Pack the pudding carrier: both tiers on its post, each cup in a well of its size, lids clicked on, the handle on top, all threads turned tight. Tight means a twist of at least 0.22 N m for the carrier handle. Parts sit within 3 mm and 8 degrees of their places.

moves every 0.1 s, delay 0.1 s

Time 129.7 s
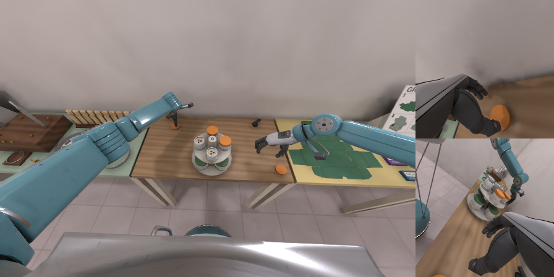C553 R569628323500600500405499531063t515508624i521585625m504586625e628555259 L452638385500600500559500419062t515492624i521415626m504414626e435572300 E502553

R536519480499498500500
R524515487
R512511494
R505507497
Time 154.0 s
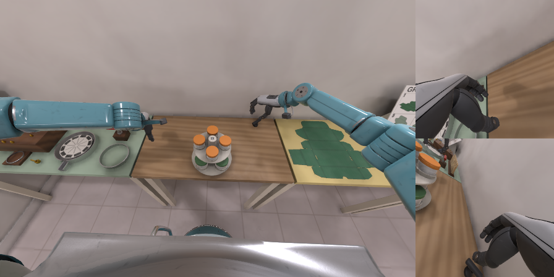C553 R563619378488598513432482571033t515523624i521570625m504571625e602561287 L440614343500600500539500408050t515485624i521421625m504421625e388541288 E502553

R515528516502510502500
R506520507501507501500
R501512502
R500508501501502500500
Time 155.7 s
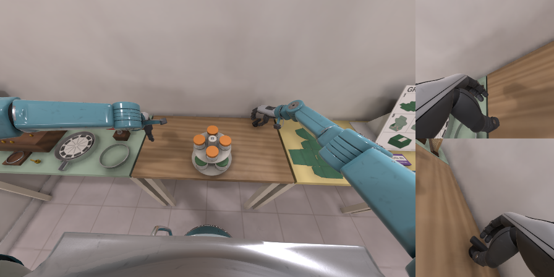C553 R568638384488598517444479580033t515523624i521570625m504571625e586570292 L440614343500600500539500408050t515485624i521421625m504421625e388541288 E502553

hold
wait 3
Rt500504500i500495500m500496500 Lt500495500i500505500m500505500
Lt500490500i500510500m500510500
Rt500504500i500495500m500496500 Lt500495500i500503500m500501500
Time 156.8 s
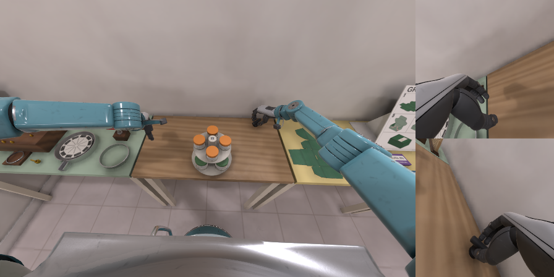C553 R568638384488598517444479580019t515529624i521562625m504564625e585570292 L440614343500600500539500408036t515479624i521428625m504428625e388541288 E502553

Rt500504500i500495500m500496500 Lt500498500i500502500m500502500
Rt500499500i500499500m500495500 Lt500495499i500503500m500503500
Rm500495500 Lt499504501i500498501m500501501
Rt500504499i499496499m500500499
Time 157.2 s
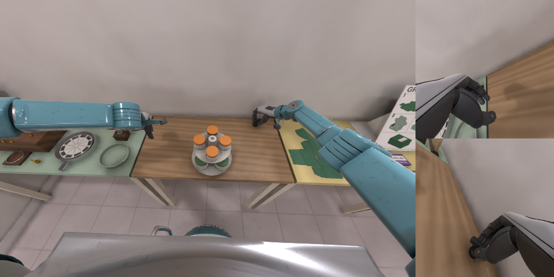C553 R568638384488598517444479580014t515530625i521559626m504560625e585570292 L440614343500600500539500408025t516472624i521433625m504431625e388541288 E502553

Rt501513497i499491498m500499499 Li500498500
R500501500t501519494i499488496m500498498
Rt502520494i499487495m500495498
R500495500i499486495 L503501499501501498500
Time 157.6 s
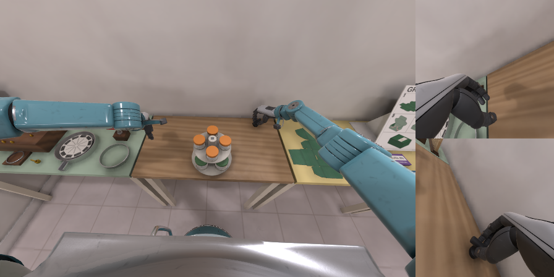C553 R568638384488598517444480580011t515533624i521558626m504560625e585570292 L440614343500600500539500408030t515476624i521431625m504431626e388541288 E502553

R500485500m501494498 L508504498501502495500
R496476497e531488491 L514507496502504492500
R487471490e538482489 L519509494503505489500
R479472482 L522510493503506487500
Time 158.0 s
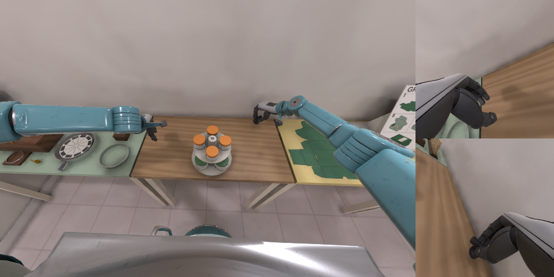C553 R566629382489598517444480580011t515533624i520558626m505559625e597566289 L446617341511599502534499406030t515476624i521431625m504431626e387543286 E502553

R470473475500500500500 L526512492503507485500
R464476469 L528514492504508483500
R461477467 L529515492504508482500e498515494
R460476468 L530515492504508482500
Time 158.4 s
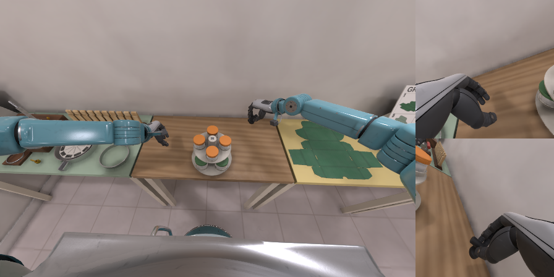C553 R554620372490598517443480580011t515533624i520558626m505559625e606558285 L457622339531595505524497403030t515476624i521431625m504431626e386548284 E502553

R461476468 L530515492504508482500
R462476469 L528515492504508483500
R462476469 L524512493504507486500
R462476469 L519510495503505489500
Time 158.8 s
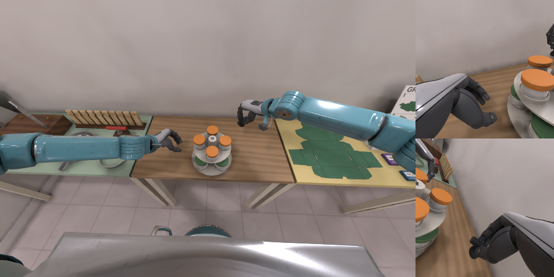C553 R538610358489598517444479580011t515533624i520558626m505559625e610555283 L470628335554584504512498401030t515476624i521431625m504431626e386556282 E502553

R462476468 L514510496502504490500
R461476468 L511509497502504492500
R461476469 L507508498501503494500
R463477470 L503506499501501496500
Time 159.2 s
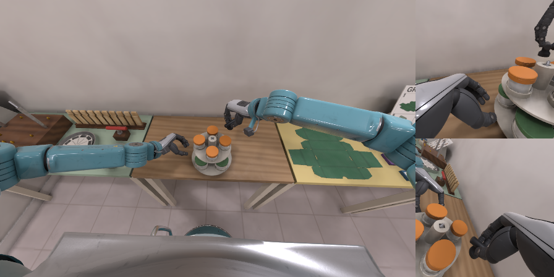C553 R521600345489598517444479580011t515533624i520558626m505559625e608555285 L477631334565576503505500400030t515476624i521431625m504431626e387564279 E502553

R468480473e482495514 L501504500
R473484478e483494513 L501502500501500499500
R480490484
R487495489
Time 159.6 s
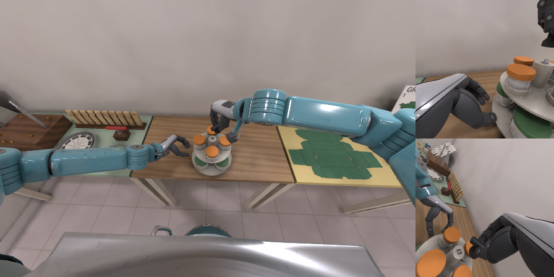C553 R508592334489598517444480580011t515533624i520558626m505559625e601554291 L477633333567574503504500400030t515476624i521431625m504431626e388567278 E502553

R492498493
R495500496
R496501497
hold
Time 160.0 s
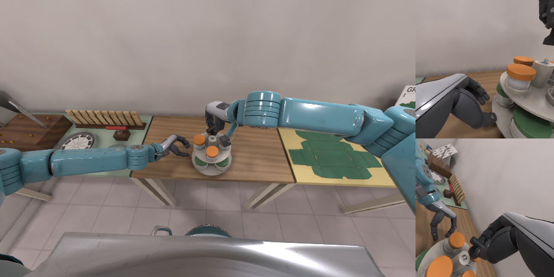C553 R505591331489598517444480580011t515533624i520558626m505559625e597554293 L477633334567574503504501400030t515476624i521431625m504431626e388567278 E502553

hold
R500502500
R500507500499500501500
R501511499499500502500
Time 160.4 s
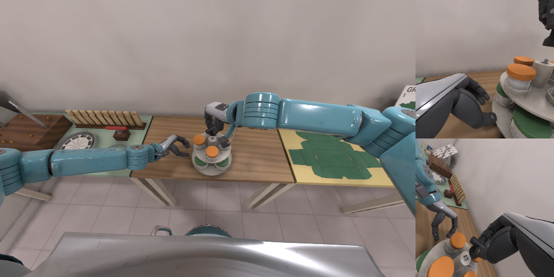C553 R505592331489598517444480580011t515533624i520558626m505559625e597555293 L477633334567574503504501400030t515476624i521431625m504431626e388567278 E502553

R501512499
R500511500
R500508500
R500506500
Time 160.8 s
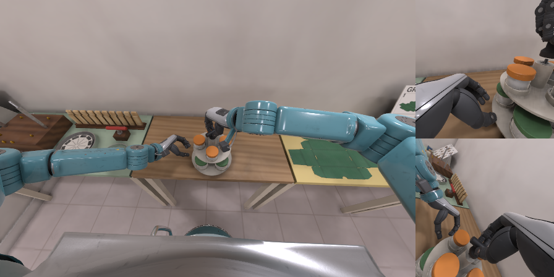C553 R505597331487598516444479580011t515533624i520558626m505559625e598558292 L477633334567574503504501400030t515476624i521431625m504431626e388567278 E502553

R500504500
R500503500
R500502500
R500502500499502500500
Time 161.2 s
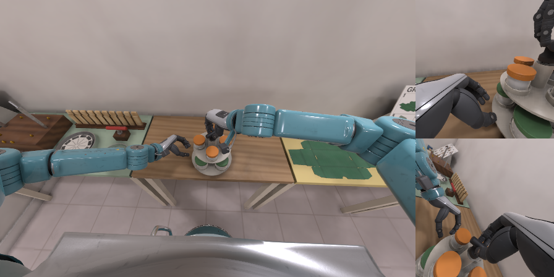C553 R505598331487598516444479580011t515533624i520558626m505559625e598559291 L477633334567574503504501400030t515476624i521431625m504431626e388567278 E502553

R499502500499509500500
R499502500500516500500
R499502500500519500500t504518494m499495498e482507507
R499502500500520500500
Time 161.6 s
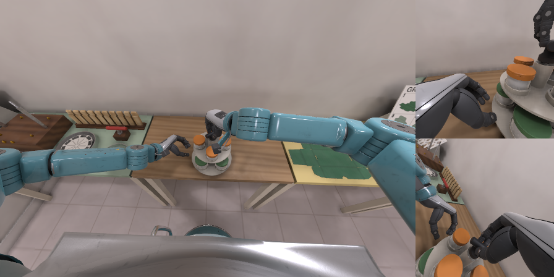C553 R505598331490598518460480590011t514533624i520557626m504560625e593561293 L477633334567574503504501400030t515476624i521431625m504431626e388567278 E502553

R499502500500521500500
R499502500500520500500
R499502500500516499500
R500502500500512499500
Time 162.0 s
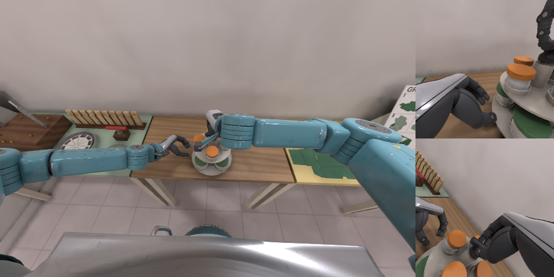C553 R505598331495598520484479596011t514533624i520558626m503560625e586564295 L477633333567574503504501400030t515476624i521431625m504431626e388567278 E502553

R500502500500507500500
hold
hold
R500501500t504514496i500490496m501496499 Lt500496500i500503500m500503500
Rt501505499i500496499m500499500 Lt500495500i500505500m500505500
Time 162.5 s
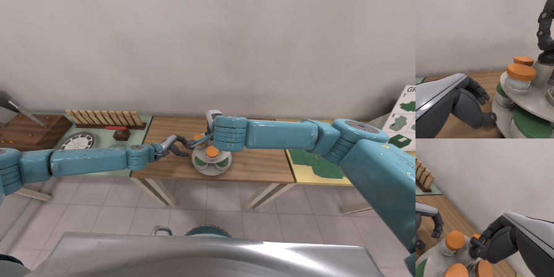C553 R505598331496598520492479597011t514533624i520558626m503560625e582565296 L477632334567574503504501400030t515476624i521431625m504431626e388567278 E502553

Rt500499500i500501500m500501500 Lt500498500i500501500m500501500
Rt500499500 Lt500494499i500503499m500502499
R500501500t500498500i500502500m500502500 Lt500499500i500502500m500501500
R500500500t500498500i500502500m500502500 Lt500494498i500504499m500503499
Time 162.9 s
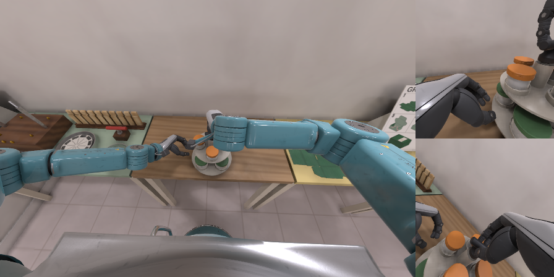C553 R505598331496598520492479598014t514531625i521559626m503561626e582565296 L477632333567574503504501400023t515472624i521434625m504434625e388567278 E502553

R499498501t500494500i500507500m500506500 Lt501490497i500507498m500505498
R497496503t501489500i500513499m500510500 Lt500501500i500500501m500501500
R490497507t501486500i500516499m500515500 L503502500499500500500m500499501
R484498512t501488500i500514500m500512500e485494506 L508503499i500496501
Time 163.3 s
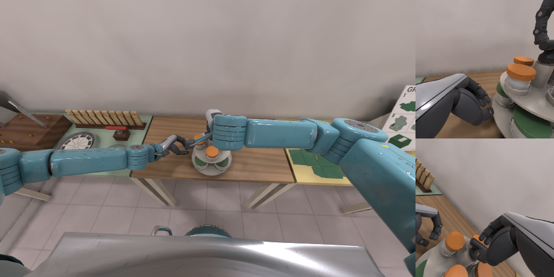C553 R504598332496598520492480598026t514526625i521566626m503567626e581565296 L477632333567574503504501400010t516464622i521439624m504438624e388567278 E502553

R486499520i500508500 L513505497t500503501
R493500527m501503500 L515506496e510507507
R506500528499500500500 L514508497
R518500523t501503500 L511508498
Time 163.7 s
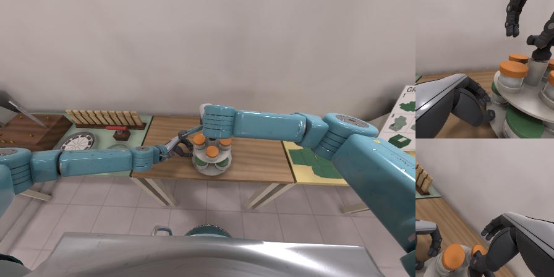C553 R499597339497598520492480598053t514511625i521579626m504579626e576563298 L482635333567574503504500400019t515470624i521436625m504436625e391569280 E502553

R526500510t500505500 L507508498
R529500495499499500500 L504507499
R522501482t497502499e524499492 L501506500
R511502474e514500494 L500506500
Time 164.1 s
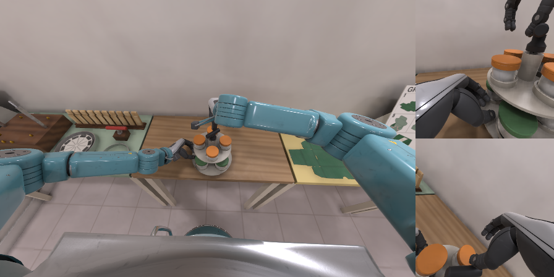C553 R508597344497598519491481598048t518517625i521579626m504579626e584562296 L485638332567574503504500400020t515471624i521436625m504436625e394572281 E502553

R495502473499500499500t497497500 L500506499
R482502478498499499500t498495500 L500507499m500498501
R473501491498499500500t500495500
R472501504t501495500 Lm499497502
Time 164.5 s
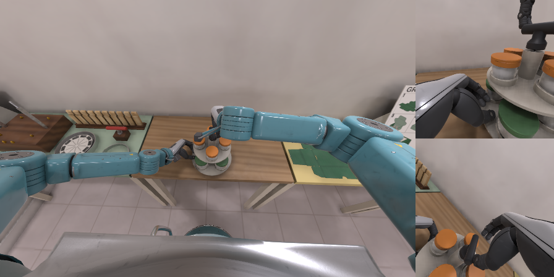C553 R508598334497598517490483598046t513518624i521579626m504579626e584563296 L485639333567574504504501400019t515471624i521436625m505438624e394573281 E502553

R478500517499500500500t503496501 Lm499496502
R488500526499500500500t504499501 Lm498495503
R503500528499500500500e501492503
R516500524499499500500t503504500 Lm498495503
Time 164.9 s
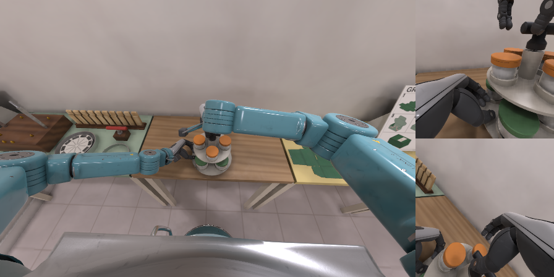C553 R499598339497599515490485598055t513509624i521579626m504579626e575563299 L486639333567574504504501400019t515471624i521436625m505438624e394573281 E502553

R526500512499499500500t501506500 Lm499494503
R529501499499500500500t499506500
R524501485t497504500 Lm499493504
R514502475499499499500t496500500
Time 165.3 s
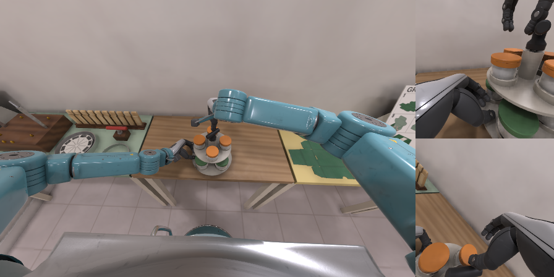C553 R507598344497599513489486598049t519516625i521579626m504579626e583561297 L486639332567574504504501400019t515471624i521436625m504438624e394573280 E502553

R497502473498499499500t496498500
R484502478t497496500 Lm499492504
R474501489498500500500t499495500e477500508
R471501502t501494500 Lm499492504
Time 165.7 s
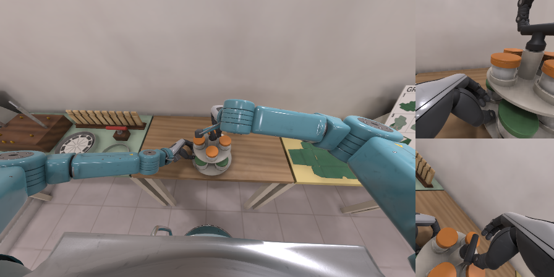C553 R507598334498599511488488599047t512518624i521579626m504579626e582563297 L486638332567574504504501400019t515471624i521436625m504437624e394573280 E502553

R476500516499499500500 Lm499491504
R486500526499499500500t504498500
R502500529499500500500t504501500 Lm498491504
R515500525499500500500t503504500
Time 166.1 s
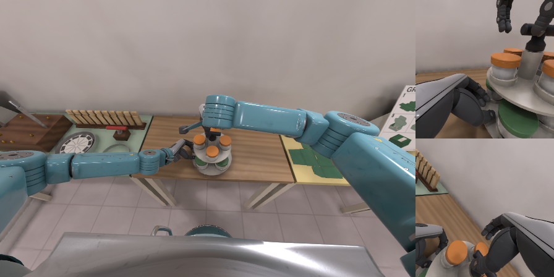C553 R499598339498600509488490599055t513510624i521579626m504579626e575562299 L486638332567574504504501400019t515471624i521436625m504437625e394573281 E502553

R525501514t501505500 Lm498490505
R528501501499499500500t499506500e527497494
R524501487t496503500e525498493
R515502476
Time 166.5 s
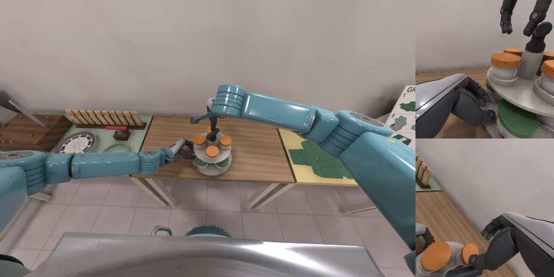C553 R507598345498600508487492599049t519515624i521579626m504579626e582561298 L486638332567574504504501400019t515471624i521436625m504437625e394573280 E502553

R500502473498500499500t496498500 Lm499489504
R486502476t498496501
R475501488498499500500t499495501 Lm499488504
R471501500498499500500
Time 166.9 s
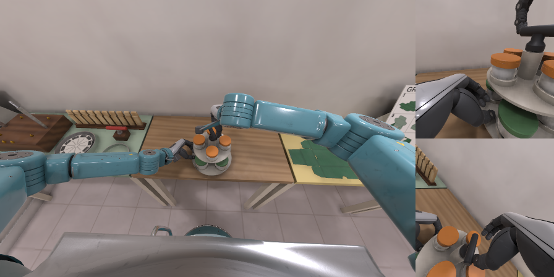C553 R508599335499600507487493599046t513518624i521579626m504579626e584562296 L485638332567574504504501400019t515471624i521436625m504437625e394573281 E502553

R476501514t502497500
R485501525499500500500t504499500
R500500529499500500500e496492504
R513500526499499500500t504503500e508492501 Lm498488504
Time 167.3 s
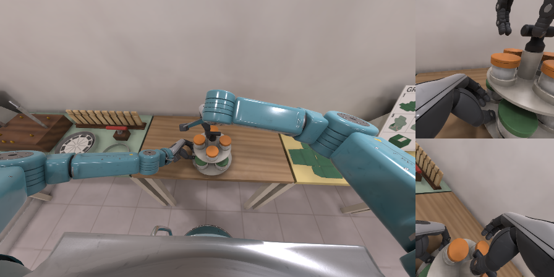C553 R499599339499600504486496599054t513510625i521579626m504579626e575562299 L486638332567574504504501400020t515471624i521436625m504436625e394573281 E502553

R524501516t501505500e519496497
R528501503499500500500t499506499
R525501489t496504499
R517501478499499500500t495500499
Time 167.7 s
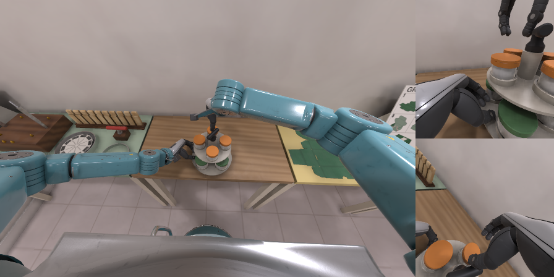C553 R506599345499600503486497599049t519516625i521579626m504579626e581560298 L486638332567574504504501400020t515471624i521436625m504436625e394573280 E502553

R502502473498499499500 Lm499487504
R488502475t497495501
R478502485498499500500t499495501
R476501495t501494501
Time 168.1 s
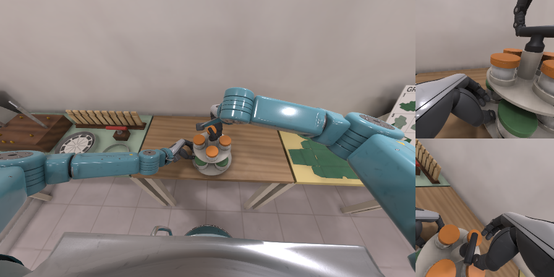C553 R508599335500600501485499599046t513518623i521579626m504579626e584562297 L485638332567574504504501400020t515471624i521436625m504435625e394573281 E502553

R480500503499500500500
R487500508t503498500
R493501508t504500500
R497501505
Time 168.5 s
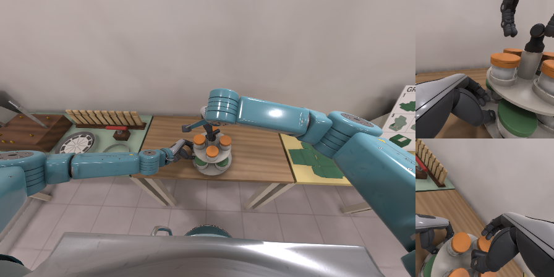C553 R500599334500600500484500599053t512511624i521579626m504579626e576562299 L486638332567574504504501400020t515471624i521436625m504435625e394573281 E502553

R502501499t504503500e503497500
R507501494t504504500
R511501492t502504500
R511502492t499502500 Lm498489505
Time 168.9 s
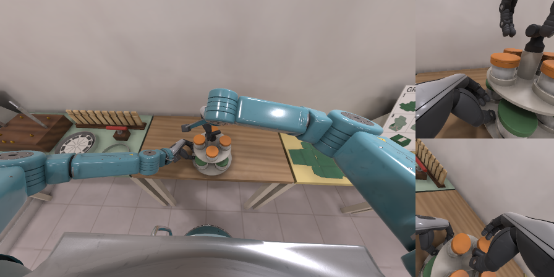C553 R501600334499600500484500599051t517513624i521579626m504579626e579562298 L486638332567574504504501400020t515471624i521436625m504435625e394573281 E502553

R508501495
R504501498
hold
R501501500
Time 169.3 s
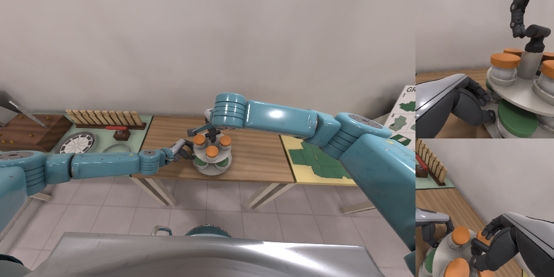C553 R504600331499600500484500599050t515514624i521579626m504579626e581562298 L486638332567574504504501400020t515471624i521436625m504436626e394573281 E502553

Lm498488504
hold
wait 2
R500501502
R500501503
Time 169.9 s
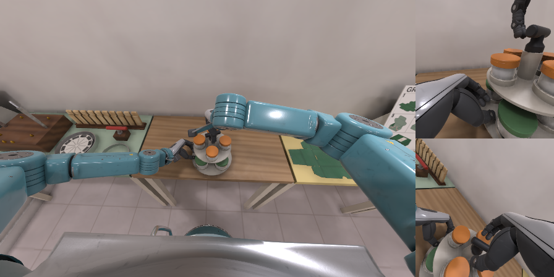C553 R504600331500600500484500599050t515514624i521579626m504579626e581562297 L486638332567574504504501400020t515471624i521436625m504436626e394573281 E502553

hold
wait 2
Rt500505500i500495500m500495500
hold
R500501501500501500500i500494500m500494500
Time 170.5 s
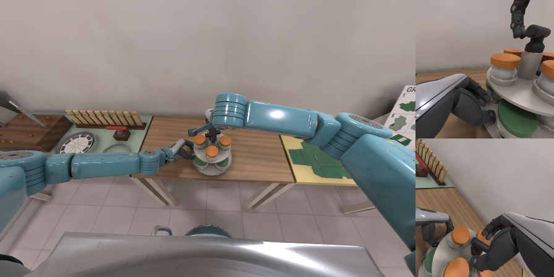C553 R504600332500600500484500599048t515515624i521579626m504578626e581562297 L486638332567574504504501400020t515471624i521436625m504436626e394573281 E502553

Rt500504500i500494500m500494500
Rt500504500i500494500m500494500 Lm499488503
Ri500494500m500494500
R500500501500501500500t500504500i500494500m500494500
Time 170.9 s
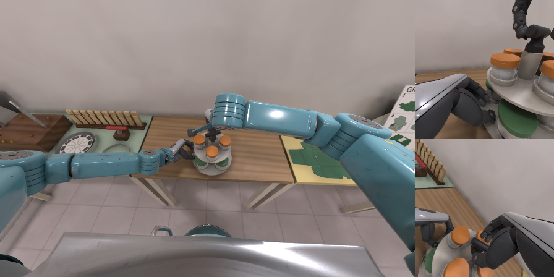C553 R504600332500600500485500599035t515521624i521571626m504570626e581562298 L486638332567574504504501400020t515471624i521436625m504436625e394573281 E502553

R500500501500502500500t500504500i500494500m500494500
R499501501500505500500t500504500i500494500m500494500
R499502502499510500500t499504500i500494500m500494500
R500502502499514500500t499504500i500494500m500494500 Lm498489504
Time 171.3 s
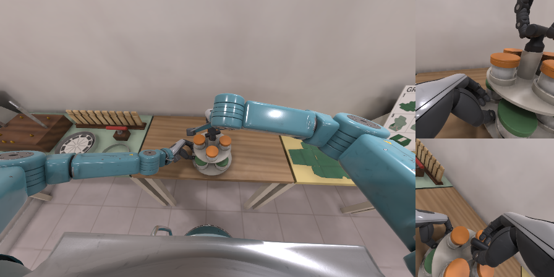C553 R504600332499600500489500599023t516525624i521564626m504563626e580563298 L486638332567574504504501400020t515471624i521436625m504435625e394573281 E502553

R500502502500518500500t500505500i500494500m500499499
R500503501500519499500t500505500i500493500e483499504
R500503501500520499500t501500500i500493500e484490507 Lm498489505
R500503502500520500500t501506499i500496499m500496499e485485508
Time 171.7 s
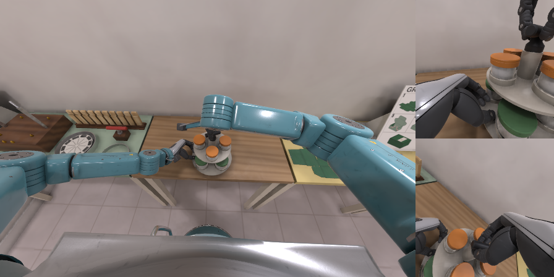C553 R504601332500600500517500599016t514529625i521556626m505563626e572562300 L486638332567574504504501400020t515471624i521436625m504435625e394573281 E502553

R501503502500520500500t503518495i499489495m500492498e485483507
R501502501500520500500t504530489i499484491m500489496e484481507
R501501501499520500500t505532487i499482491m500488495e484482506
R501501501499519500500t505531487i498481491m500487494e484484505 Lm499489504
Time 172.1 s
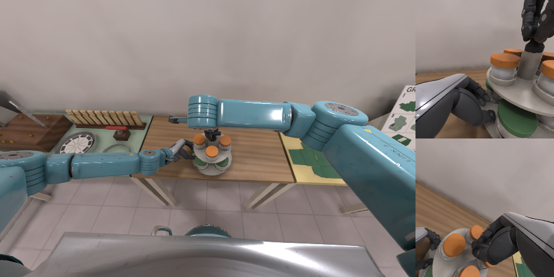C553 R504601333499600500545500589011t514531624i522553625m504561626e565554303 L486638332567574504504501400020t515471624i521436625m504436625e394573281 E502553

R501501501499519499500e483484504
R502501500499520500500e484483503
R501501501499520500500i498484492e484483502
R501501502499520500500e483483502
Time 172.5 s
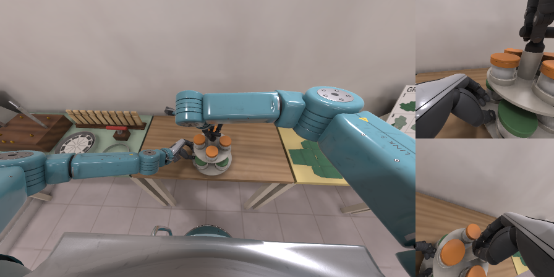C553 R504601333500600500566500575010t513532624i522551625m504561626e560549304 L486638332567574504504501400020t515471624i521436625m504436625e394573281 E502553

R502500501499520500500
R503500500499520500500t509530487m501485494
R503500500499520500500e488501498 Lm498489504
R502500499499515500500t511531487
